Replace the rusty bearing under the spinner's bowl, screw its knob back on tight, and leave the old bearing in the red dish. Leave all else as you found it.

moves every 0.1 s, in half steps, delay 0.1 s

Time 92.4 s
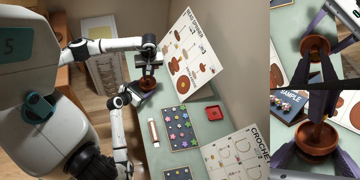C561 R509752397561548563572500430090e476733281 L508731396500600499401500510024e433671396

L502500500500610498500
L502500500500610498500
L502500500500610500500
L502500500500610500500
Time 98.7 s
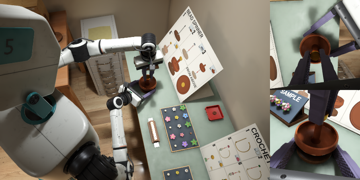C561 R509752397561548563572500430090e476734281 L508731396500600499403500474024e433673396

L500502500500604500500
L500502500500608500500
L502502500500610500500
L502502500500610500500
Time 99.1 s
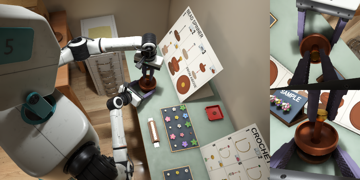C561 R509752397561548563572500430090e476734281 L508731396499600499419500558024e433670397

L502502500500610498500
L502502500500610498500
L502502500500610500500
L502502500500610500500e500500498
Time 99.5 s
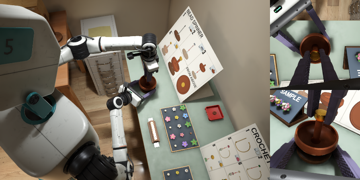C561 R509752397561548563572500430090e476734281 L508731396499600500478500598024e433669397

L502502500500610500500
L502502500500610500500
L502502500500612498500
L502502500498612498500
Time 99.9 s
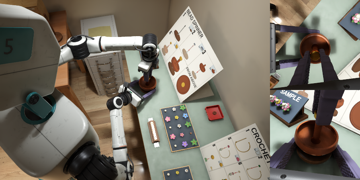C561 R509752397561548563572500430090e476733281 L508731397499600501557500582024e434668397

L502502500500610500500
L502502500500610500500
L502502500500610500500
L502502500500610500500
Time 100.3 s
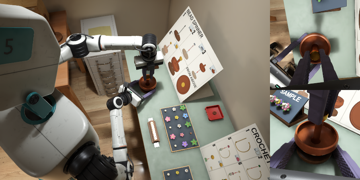C561 R509752397561548563572500430090e476733281 L508731397500600501599500512024e433667398

L502502500500610500500
L502502500500612500500
L500502498500612500500
L500502498500610500500
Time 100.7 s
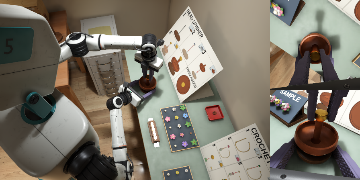C561 R509752397562547563571500430090e475733281 L508731397500600501576500435025e433665398

L500500500500576500500
L500500500500532500500
hold
hold
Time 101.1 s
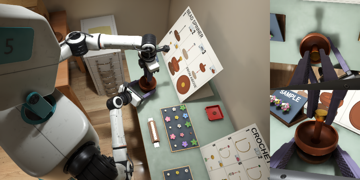C561 R509752397562547563571500430090e475733281 L508731397500600501542501409024e433665399

R500502500500498500538 L502500500500502500540
L502500500500502500540
L500500500500500500540
L500500500500500500540
L500500500498500500540
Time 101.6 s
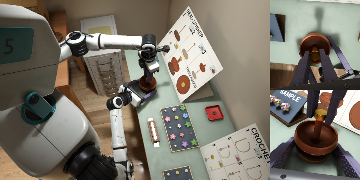C561 R509752397562547563571500430111e476734281 L508731396500600501542501409024e433665399

L500500502498500500539
L500502502500500500500
hold
hold
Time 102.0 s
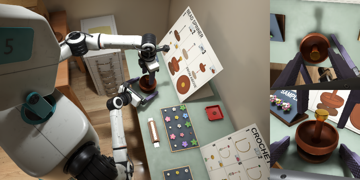C561 R509752397561547563572500430127e476734281 L508731397501600500541500409080e433665399

hold
R498498498 L502494500e500504498
R490488488 L502480500
R477474476 L496464501500500498500
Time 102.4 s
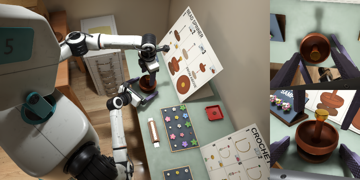C561 R508751396561548563572500430128e475734280 L508731397501600500541500409080e433665399

R465458464498500502500e501502482 L487446506498500490500
R456446457495500503500e512500490 L476444512495500481500
R458432459493500507500e511498508 L465460517492500474500
R465430464488498510500e502496525 L458476520491500468500
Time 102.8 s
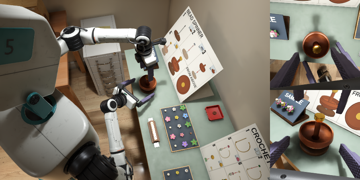C561 R501743389560549563572500431128e475734277 L505721398508600499541496409080e425662406

R473446476490498511500e501496531 L454484521491500466500
R484466485493500507500e508494528 L454484519489500466500
Re507496517 L454482519489500466500
R500496500 L454480521491502466500
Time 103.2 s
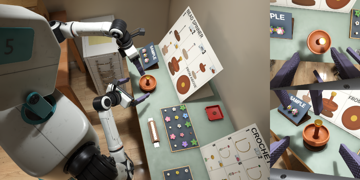C561 R495732383556557560573500432128e477733282 L496716402533594493538480410080e401668420

L454480521491502466500
L454480519491500468500
L456482519491500468500
L461482518492500472500
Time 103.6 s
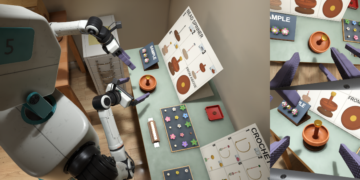C561 R495731383556558560573500432128e477733283 L486712407556582487531465411080e375674423

L472486514493500481500
R500500500 L485492508496500487500
hold
L498500500
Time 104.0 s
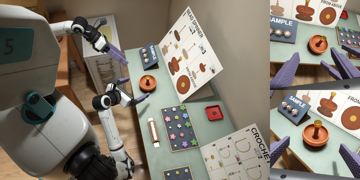C561 R495731383556558560573500431128e477733283 L479708410569571484524457413080e359676421

hold
hold
hold
hold
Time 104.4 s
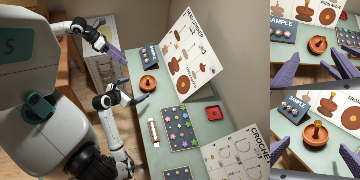C561 R495731383556558559573500431128e477733283 L479708410569570484524456413080e359677421

hold
hold
hold
hold
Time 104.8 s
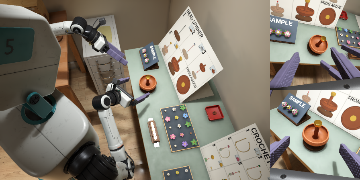C561 R495731383556558560573500431128e477733283 L479708410569571484524456413080e359677421

done
